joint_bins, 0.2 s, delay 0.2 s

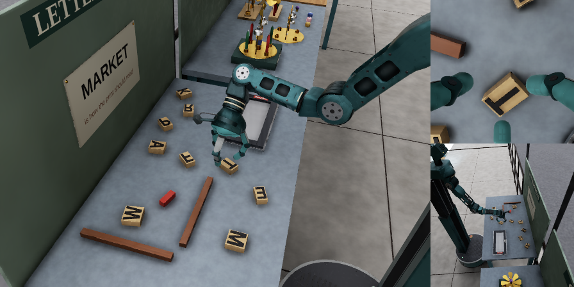R joints 3 24 70 46 -95 90, 514 70 908, 1 11 -99, 1 -99 -11, 58, tips 0 -41 152, 31 18 151, -31 18 151. Torso joints 811. Base. Camera 160 845 1674, 34 -68 -65, -88 -48 4

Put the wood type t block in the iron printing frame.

127 121 138 127 141 145 120 128 128 128 128 128 128 128 128 128 128 128 128 128
